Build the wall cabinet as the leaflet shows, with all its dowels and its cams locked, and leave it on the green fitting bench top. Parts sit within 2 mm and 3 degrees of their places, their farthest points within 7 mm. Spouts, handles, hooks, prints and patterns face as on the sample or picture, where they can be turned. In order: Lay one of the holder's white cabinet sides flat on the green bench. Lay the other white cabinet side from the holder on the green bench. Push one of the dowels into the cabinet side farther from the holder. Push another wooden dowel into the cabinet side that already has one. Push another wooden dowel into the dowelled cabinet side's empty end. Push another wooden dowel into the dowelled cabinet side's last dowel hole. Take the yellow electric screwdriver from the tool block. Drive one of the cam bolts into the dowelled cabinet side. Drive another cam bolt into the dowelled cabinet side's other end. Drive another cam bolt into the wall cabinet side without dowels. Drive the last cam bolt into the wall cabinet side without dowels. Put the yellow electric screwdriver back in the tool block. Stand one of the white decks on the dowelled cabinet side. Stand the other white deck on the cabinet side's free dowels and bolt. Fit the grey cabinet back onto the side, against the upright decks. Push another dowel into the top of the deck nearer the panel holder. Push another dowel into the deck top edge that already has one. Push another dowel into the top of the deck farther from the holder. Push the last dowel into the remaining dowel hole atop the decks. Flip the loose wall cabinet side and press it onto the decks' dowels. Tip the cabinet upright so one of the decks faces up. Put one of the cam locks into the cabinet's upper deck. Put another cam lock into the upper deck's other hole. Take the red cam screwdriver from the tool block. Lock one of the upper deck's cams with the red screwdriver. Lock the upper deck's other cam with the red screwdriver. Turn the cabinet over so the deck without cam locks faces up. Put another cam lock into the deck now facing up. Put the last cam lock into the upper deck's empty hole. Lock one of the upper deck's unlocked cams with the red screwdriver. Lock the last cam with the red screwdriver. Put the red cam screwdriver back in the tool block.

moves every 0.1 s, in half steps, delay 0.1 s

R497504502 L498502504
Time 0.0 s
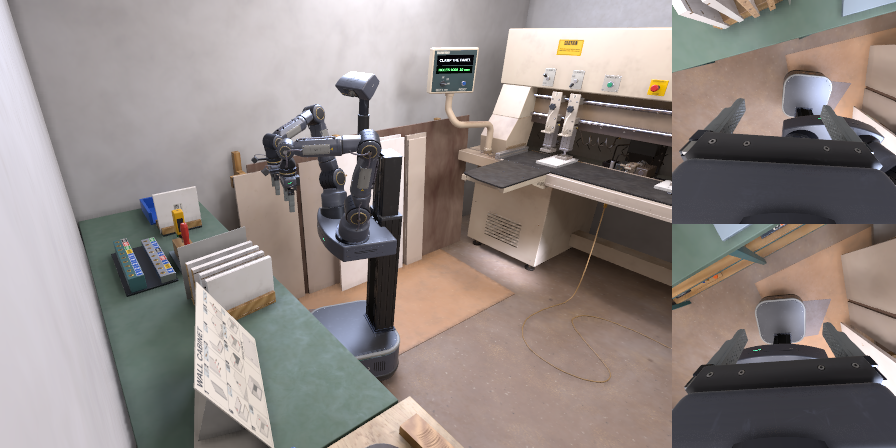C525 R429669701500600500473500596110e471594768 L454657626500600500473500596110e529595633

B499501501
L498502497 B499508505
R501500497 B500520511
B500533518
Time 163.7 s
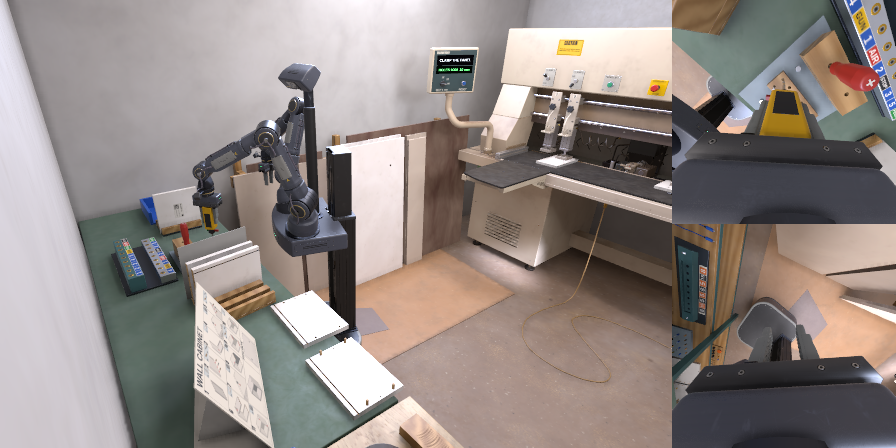C525 R405696801500600500549500587034e460586778 L365684645499600500402499518042e439587645

hold
hold
hold
hold
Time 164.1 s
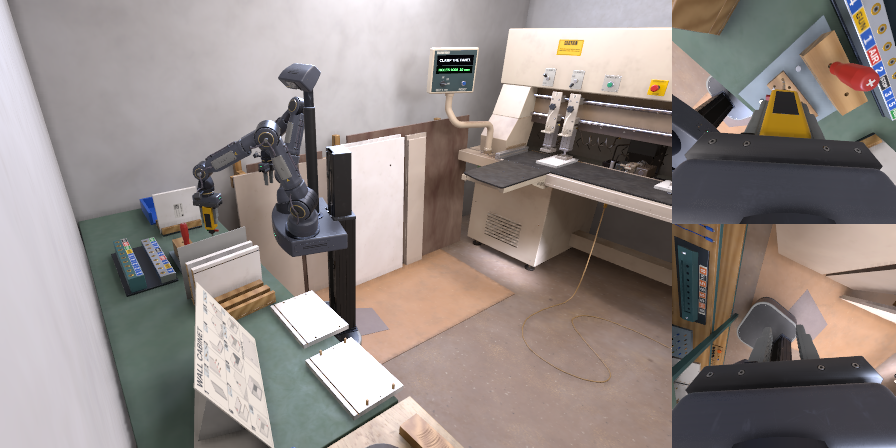C525 R405696801500600500549500587034e460586778 L365684645499600500402499518042e439587645

hold
hold
L506506501
hold
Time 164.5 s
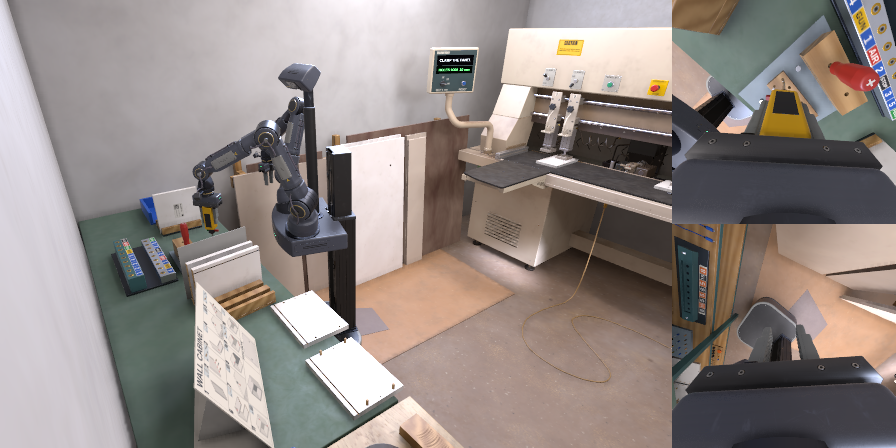C525 R405696801500600500549500587034e460586778 L365684645499600500402499518042e439587645

hold
hold
hold
hold
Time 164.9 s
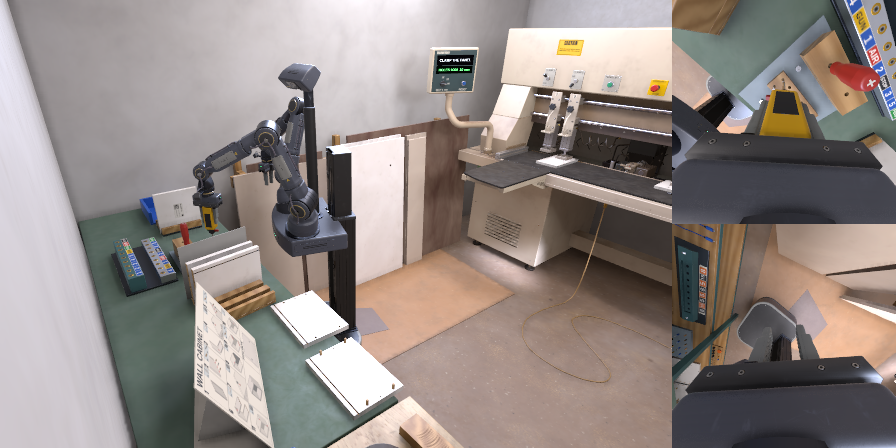C525 R405696801500600500549500587034e460586778 L365684645499600500402499518042e440587645

L504494502
L504480502
L503466505
L503454505
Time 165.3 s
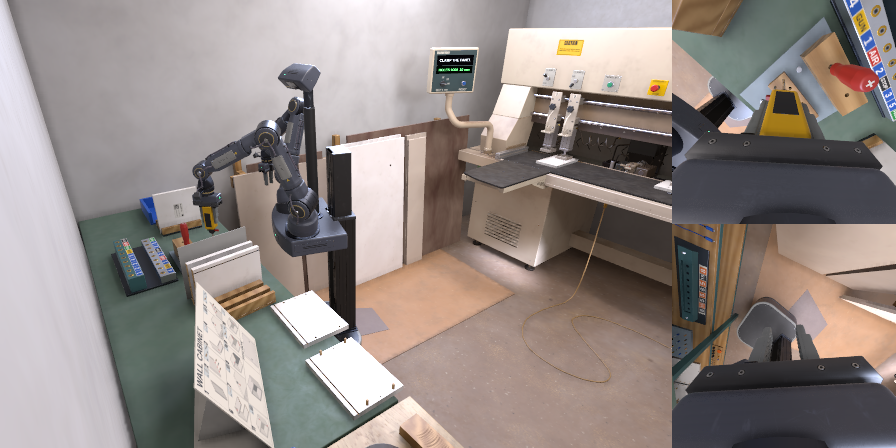C525 R405696801500600500549500587034e461587778 L365682644499600499402499518042e440587645

L506436499500502500500
L510416489500504500500
L519408474500508500500
L527408460500510500500
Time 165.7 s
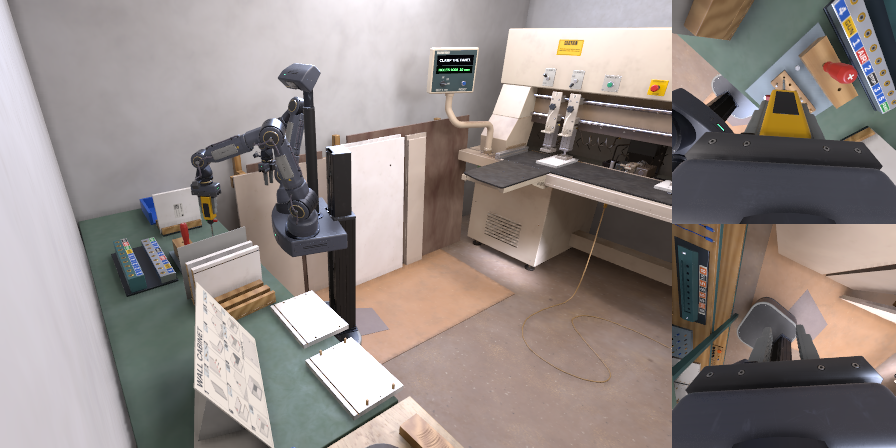C525 R405696801500600500549500587034e461587778 L366669643499600500402499520042e446586644

L531410452500512500500
L534410448499514498500
L534414446499514498500
L536416440500516500500
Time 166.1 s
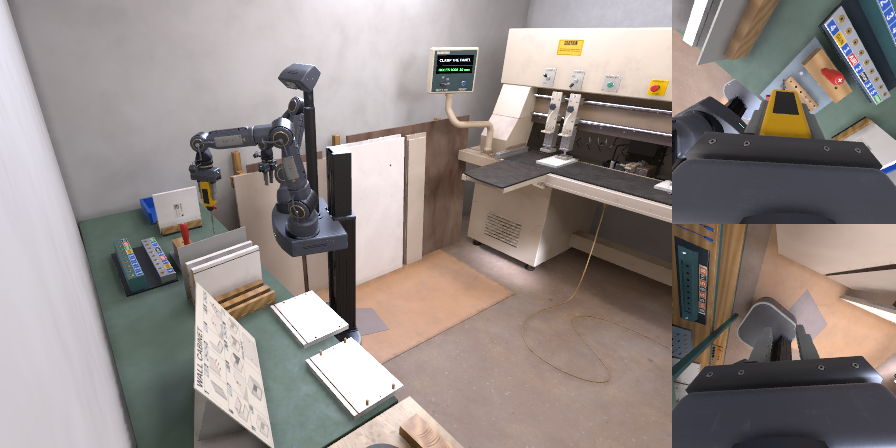C525 R405696800500600500549500587034e461586778 L372649632499600500404499529042e455585639

L539424438500518500500
L541430434497518499500
L544442428497520499500
L547450421500522500500
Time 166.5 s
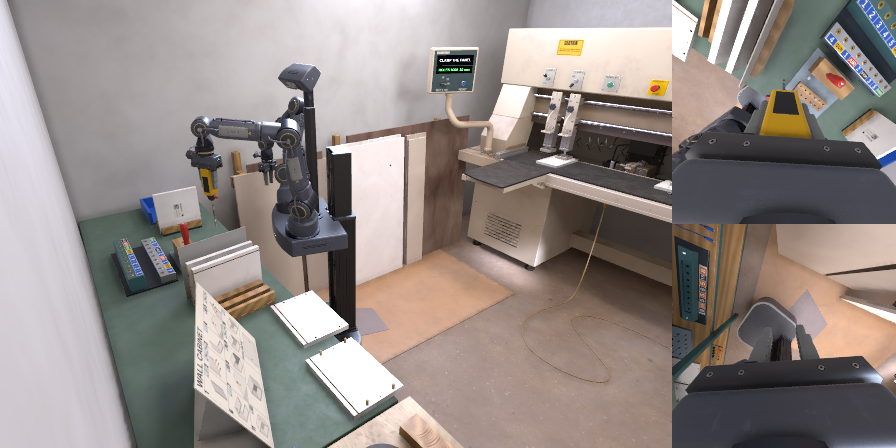C525 R405696801500600500549500587034e460586778 L379634619499600500408499539042e461585635

L550464417500522500500
L552478413499524498500
L553494415499524498500
L554508412500524500500
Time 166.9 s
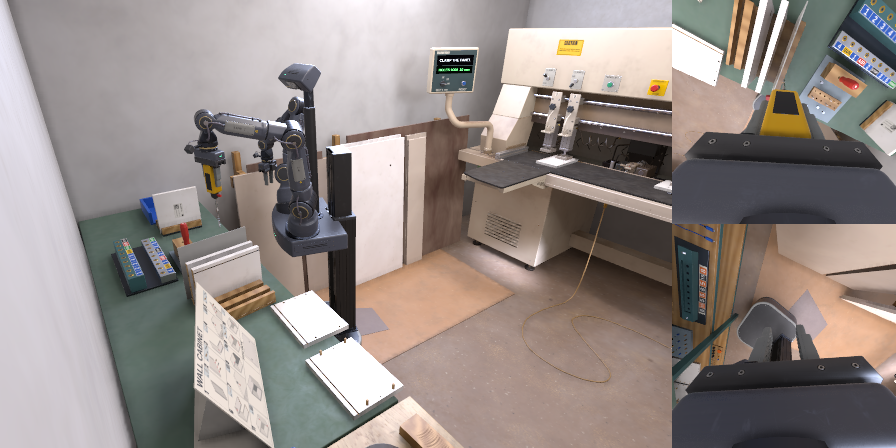C525 R405696801500600500549500587034e460586778 L390624597499600500417499556042e464585632

L552522413498524501500
L550532417497524499500
L549540420499524498500
L547546421500524500500
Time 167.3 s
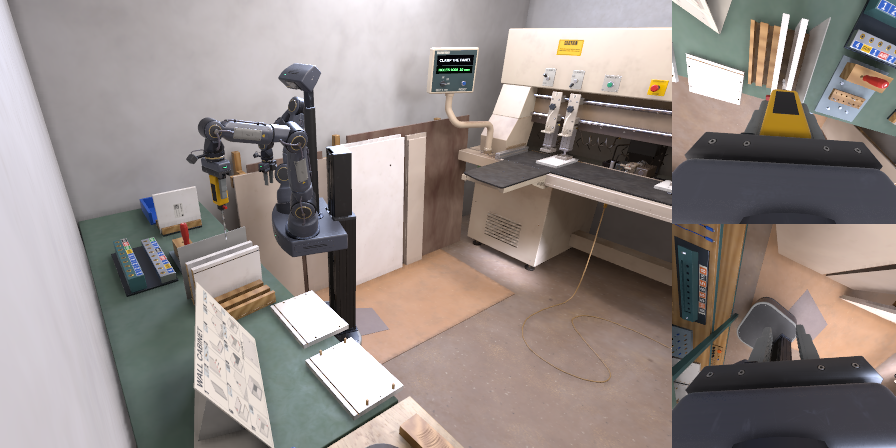C525 R405696801500600500549500587034e460586778 L400629577499600500429500570042e465586629

L543552421498522501500
L542554424497520499500
L542556427497520499500
L540556425498520501500
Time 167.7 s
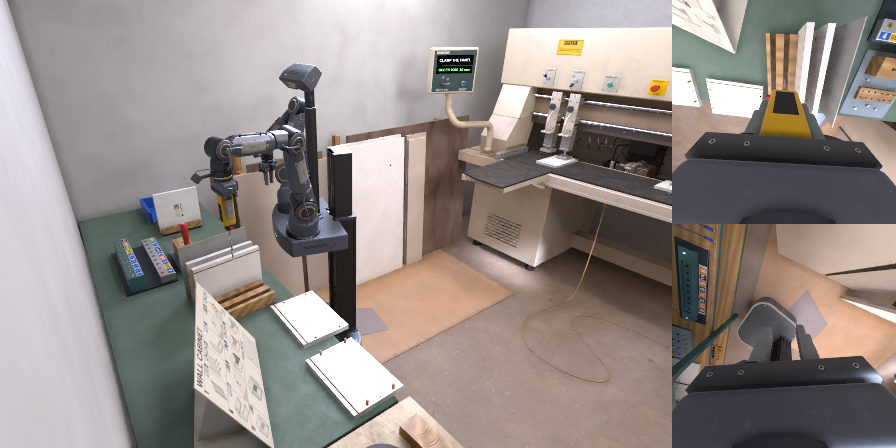C525 R405696801500600500549500587034e459586779 L409640558499600500442499581042e461588625

L540558425500520500500
L540558425499520498500
L541558422497520499500
L539554423497520499500
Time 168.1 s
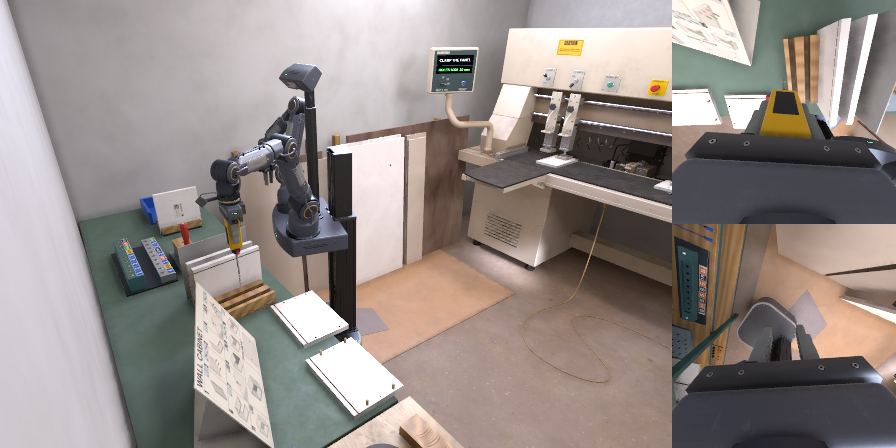C525 R405696801500600500549500587034e459586779 L418653540500600501455499589042e454593617

L539550426498520501500
L538548429498520501500
L529536449500514500500
L520524468499510498500
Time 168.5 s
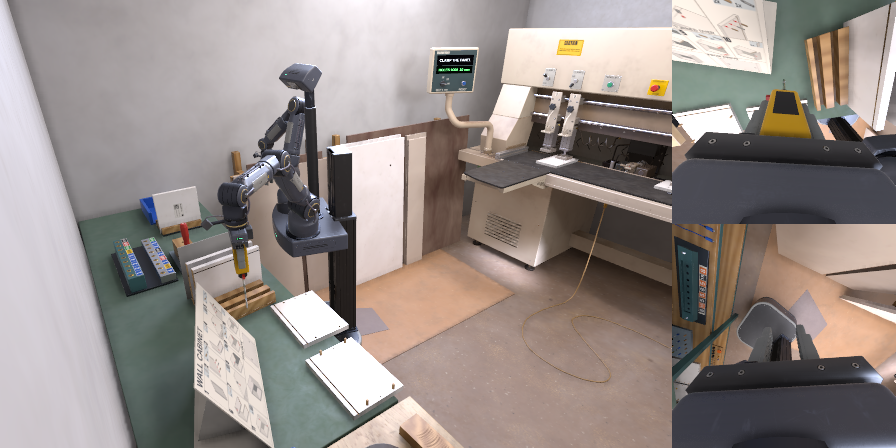C525 R405696801500600500549500587034e459586779 L426665522499600500468499595042e450604603

L508510490
L500502504
hold
hold
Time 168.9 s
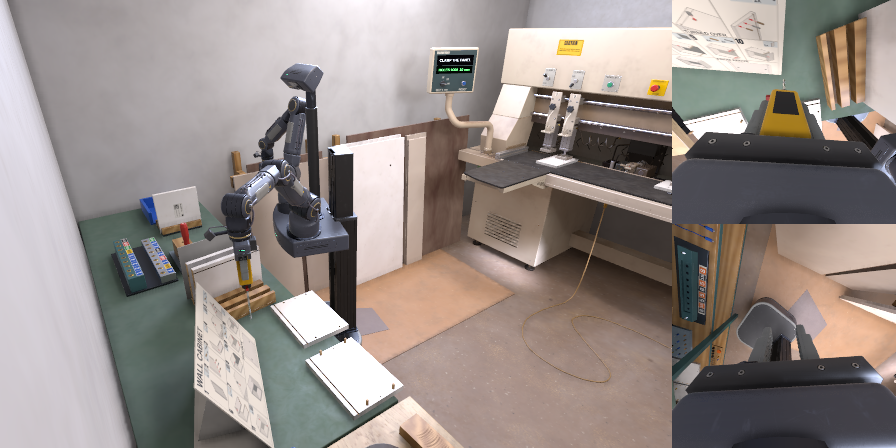C525 R405696801500600500549500587034e458586779 L429668516500600500473500596042e449609599

hold
L503498512 B500506504
B498517511
R506502499 B496530519
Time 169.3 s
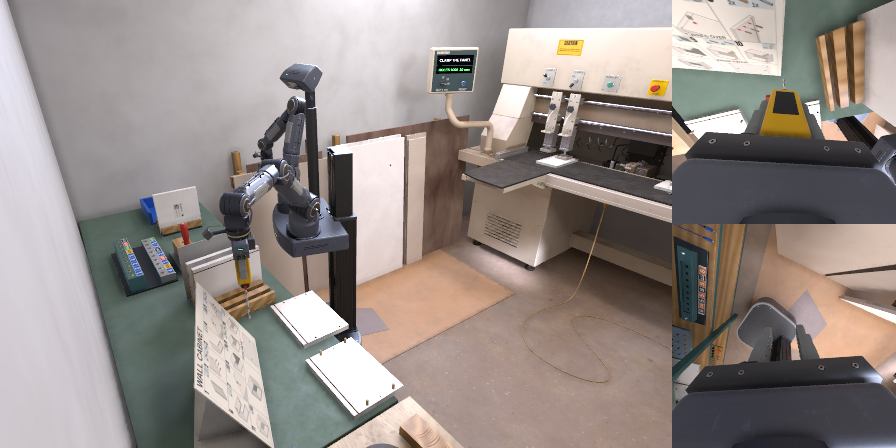C525 R404697801500600500549500587034e458586778 L428668517500600500472500596042e450609598

B494541526
B493550532
B491556538
L486500500 B489560542
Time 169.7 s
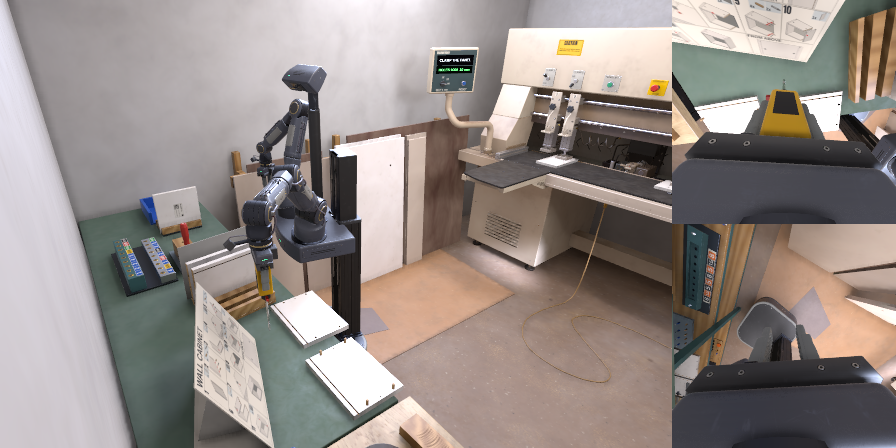C525 R407697780499600499542501591034e463587761 L452668499499600500466500594042e465611580

R473502484 B490562541
B492563541
L502494499498500501500 B492562540
B491557537
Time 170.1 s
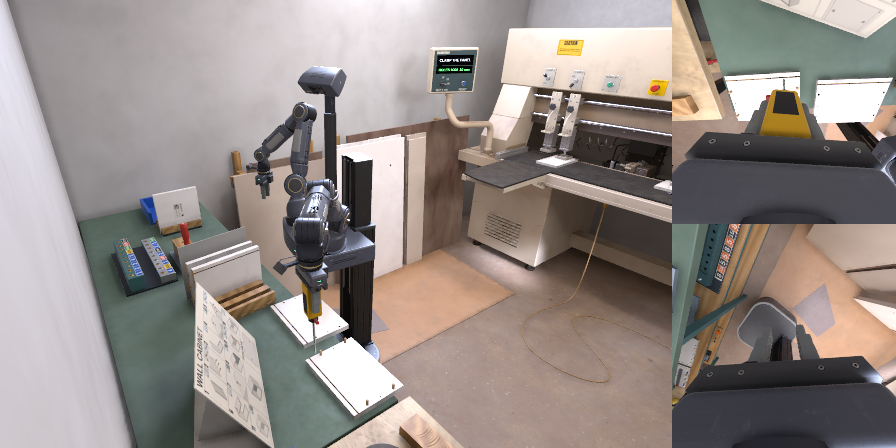C525 R408697746500600500530500595034e465586736 L488670473500600501454499589042e492616552

L501490506 B492550532
B494540527
B496529520
B498518512
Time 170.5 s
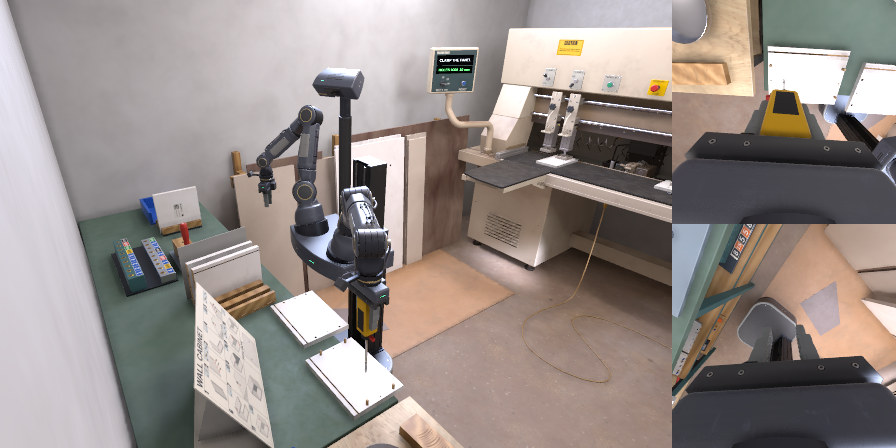C525 R416696720500600500521500598034e472586716 L522669456499600500445500584042e517615536

hold
hold
R498502504
hold
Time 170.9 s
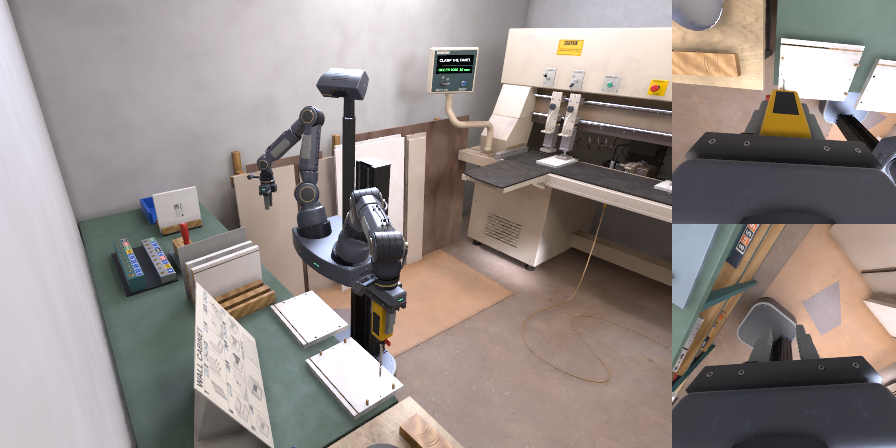C525 R417697716500600500519500598034e474586711 L529668453500600500444500583042e523615533

hold
hold
hold
L503518501
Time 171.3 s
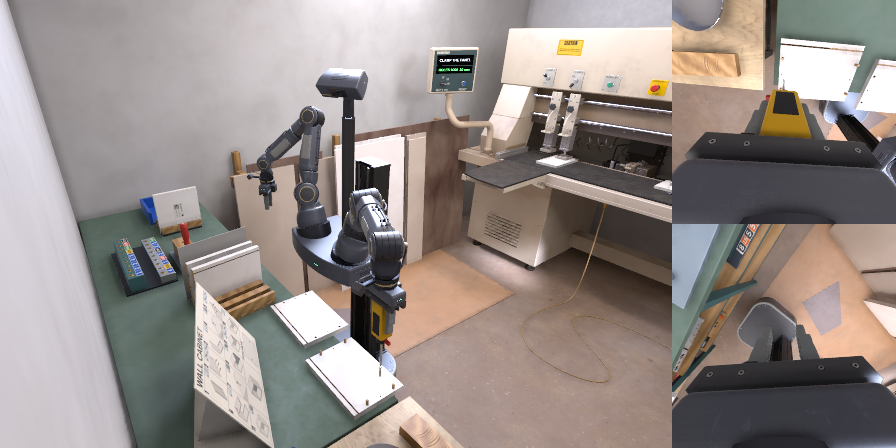C525 R417697715500600500519500598034e474586712 L529668453500600500444500583042e523616532

L507538496
L505546497
L502540499
L501522502
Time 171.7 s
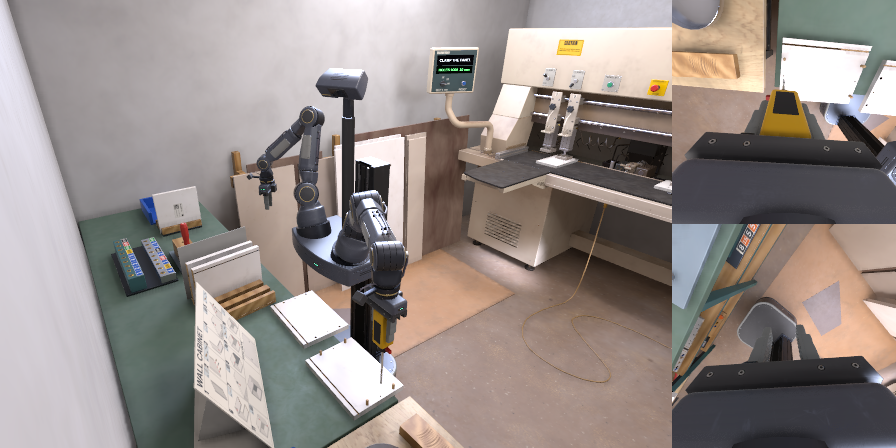C525 R417697715500600500519500598034e474586712 L530675452500600500443500582042e523617531

L500506504
hold
hold
hold
hold
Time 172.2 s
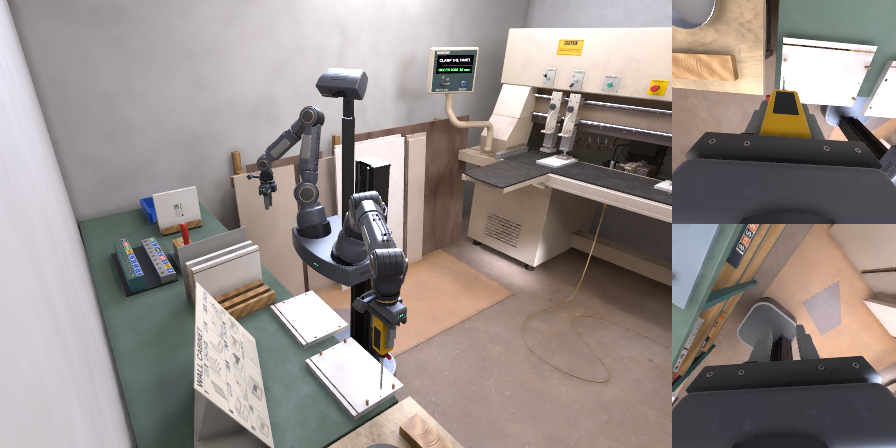C525 R417697715500600500519500598034e474586712 L530679452500600500444500583042e523618531

hold
hold
hold
L499496503
hold
hold
L500496504
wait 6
L500506504
L500516504
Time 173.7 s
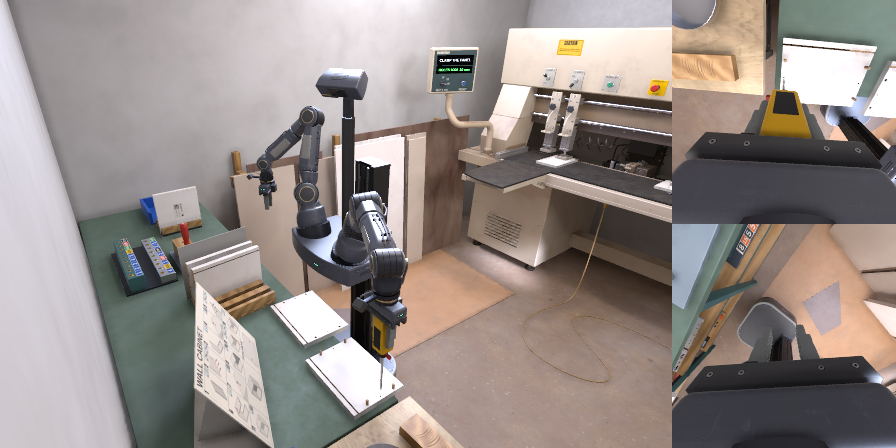C525 R417697715500600500519500598034e474586712 L530678452500600500444500583042e523618531

L500520504
L500518504
L500514504
L500510504
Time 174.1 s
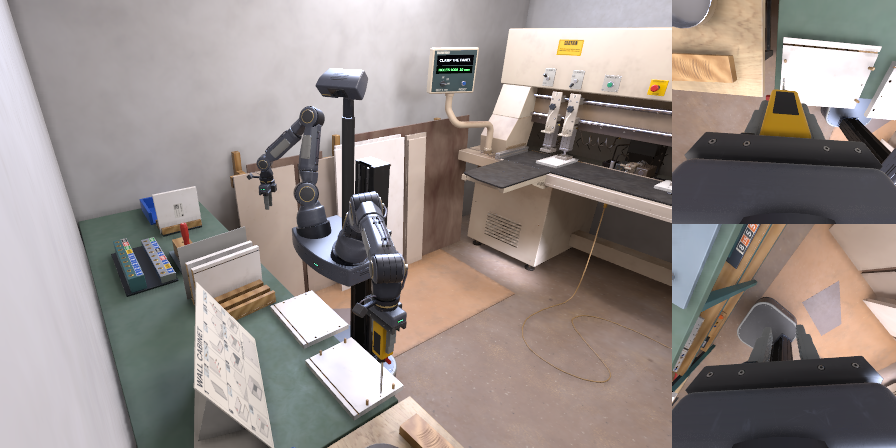C525 R417697715500600500519500598034e474586712 L530683452500600500444500583042e522618531

L500508504
L500506504
L500502504
hold
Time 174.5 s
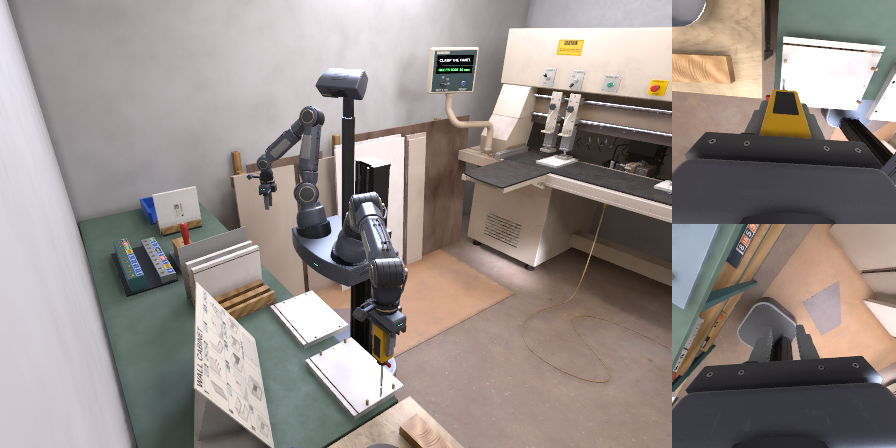C525 R417697715500600500519500598034e474586712 L530685452500600500444500583042e522618530

L500498504
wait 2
L500502504
L500506504
hold
L499508503502500499500
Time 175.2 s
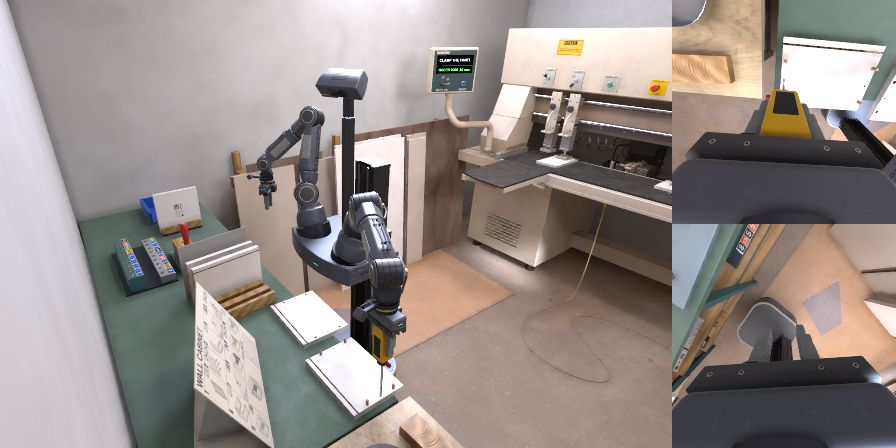C525 R417697716500600500519500598034e474586712 L530686452500600499444500583042e522618530

hold
L500508504
L501508506
L500508507
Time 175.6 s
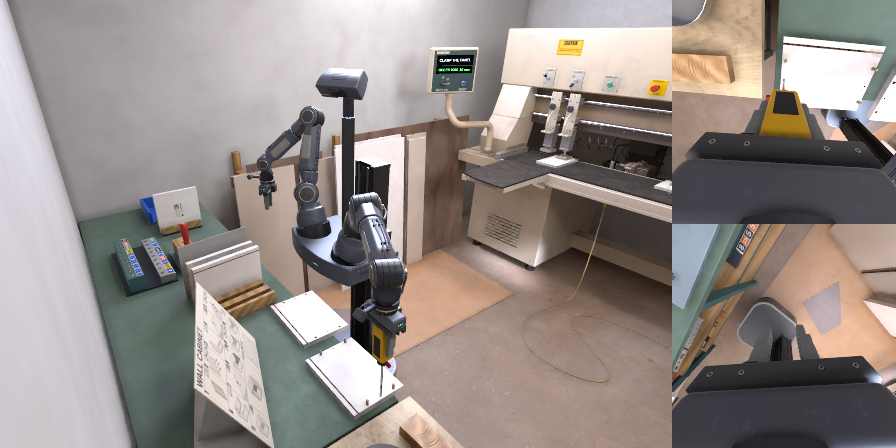C525 R417697715500600500519500598034e474586712 L530686452500600500443500582042e522619530

L499510506
L498510504
L499510503
L500512504
